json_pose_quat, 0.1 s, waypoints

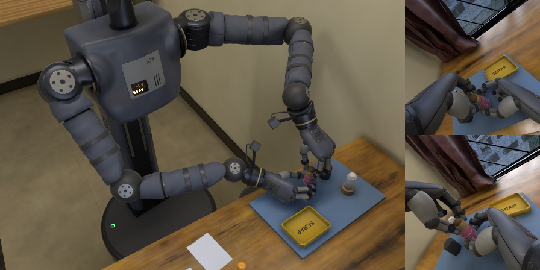R 570 240 54, 23 93 -30, 97 -24 0, 26, tips 16 25 124, 25 66 126, 7 66 125, -10 43 56, -22 41 51. L 570 244 102, 0 -2 -100, -100 1 0, 18, tips 15 -29 124, 23 -62 126, 5 -61 125, -10 -43 56, -22 -42 51. Base. Camera 976 -410 914, -60 42 -67, 61 79 -5
{"right": {"position": [0.570, 0.240, 0.054], "rotation": [0.365, -0.635, -0.496, -0.466], "gripper": 0.026, "thumb": [0.016, 0.025, 0.124], "index": [0.025, 0.066, 0.126], "middle": [0.007, 0.066, 0.125], "ring": [-0.010, 0.043, 0.056], "little": [-0.022, 0.041, 0.051]}, "left": {"position": [0.570, 0.244, 0.102], "rotation": [0.007, 0.705, -0.709, 0.004], "gripper": 0.018, "thumb": [0.015, -0.029, 0.124], "index": [0.023, -0.062, 0.126], "middle": [0.005, -0.061, 0.125], "ring": [-0.010, -0.043, 0.056], "little": [-0.022, -0.042, 0.051]}, "base": [0.000, 0.000, 0.000]}

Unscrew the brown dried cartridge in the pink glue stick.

{"right": {"position": [0.571, 0.239, 0.050], "rotation": [0.361, -0.638, -0.499, -0.462], "gripper": 0.011, "thumb": [0.019, 0.060, 0.110], "index": [0.021, 0.045, 0.118], "middle": [0.006, 0.048, 0.118], "ring": [-0.010, 0.042, 0.057], "little": [-0.021, 0.041, 0.052]}, "left": {"position": [0.571, 0.244, 0.102], "rotation": [0.003, 0.943, -0.332, -0.001], "gripper": 0.003, "thumb": [0.019, -0.061, 0.111], "index": [0.020, -0.043, 0.119], "middle": [0.005, -0.046, 0.118], "little": [-0.021, -0.041, 0.051]}, "base": [0.000, 0.000, -0.001]}
